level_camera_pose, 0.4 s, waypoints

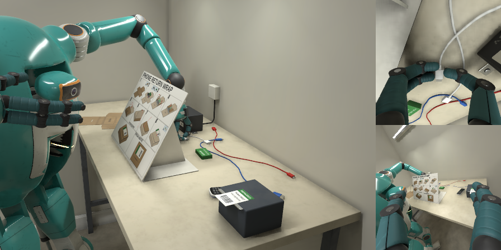R -237 136 548, 54 9 84, 80 27 -54, 126, tips 0 -75 146, 12 74 147, -12 74 147. L -15 495 1269, 13 99 -7, 58 -2 81, 11, tips 0 18 130, 12 -7 130, -12 -14 131. Base. Camera 497, 0 32 95, 100 -1 0
R441534387554509584580527446126t500500500i500500500m500500500 L496624567513599493558498581011t500500500i500500500m500500500 B500500500

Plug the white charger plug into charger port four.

L497624568513599494558498581000t500492497i500503498m500506498
